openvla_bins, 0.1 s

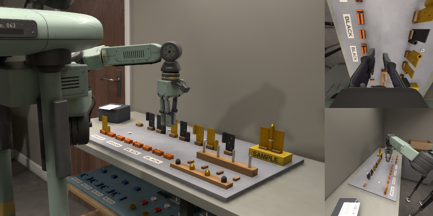R 25 44 1236, -2 98 21, 73 -13 67, 21. Base. Camera 425, 2 -98 -21

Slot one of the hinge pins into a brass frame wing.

143 131 118 128 128 128 45 128 128 128
